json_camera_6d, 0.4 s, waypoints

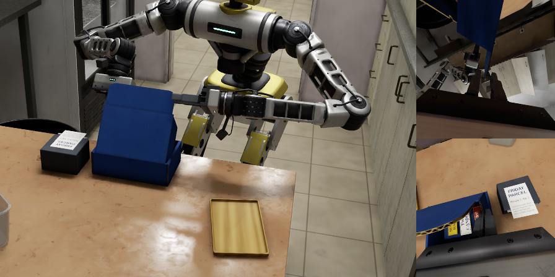R -287 -59 1592, -18 96 -22, -97 -15 17, 2. L -84 -109 1532, -98 -12 15, -13 -16 -98, 22. Base. Camera 1518, 6 -88 -48
{"right": {"position": [-0.287, -0.059, 1.592], "rotation": [-0.136, -0.242, -0.961, -0.974, -0.147, 0.175], "gripper": 0.002}, "left": {"position": [-0.084, -0.109, 1.532], "rotation": [-0.136, 0.981, -0.139, -0.129, -0.156, -0.979], "gripper": 0.022}, "base": [0.000, 0.000, 0.000]}

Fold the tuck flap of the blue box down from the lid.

{"right": {"position": [-0.287, -0.058, 1.591], "rotation": [-0.137, -0.243, -0.960, -0.973, -0.148, 0.176], "gripper": 0.000}, "left": {"position": [-0.103, -0.111, 1.534], "rotation": [-0.140, 0.977, -0.163, -0.126, -0.181, -0.975], "gripper": 0.022}, "base": [0.000, 0.000, 0.000]}
